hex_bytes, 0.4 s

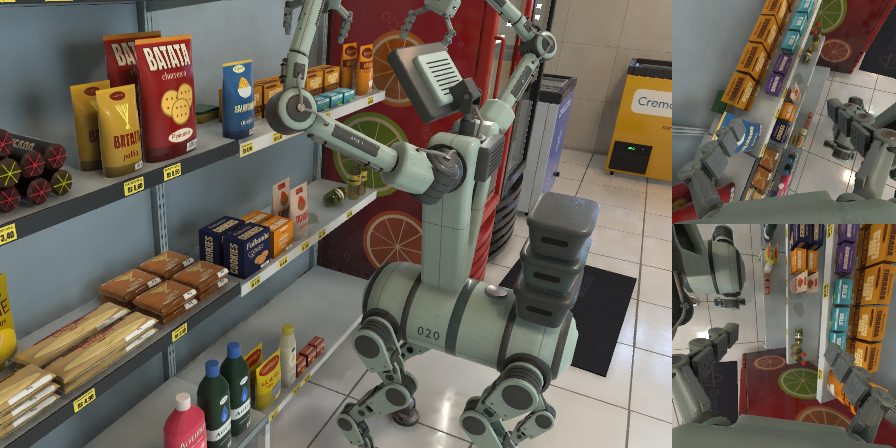R 249 197 1771, -39 92 -5, -73 -28 62, 116. L -43 148 1466, -12 75 65, 99 11 6, 112. Camera 1390, 2 39 92, 100 -5 0

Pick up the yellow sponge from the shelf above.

8008008008008008000007E87267C89915087A008D
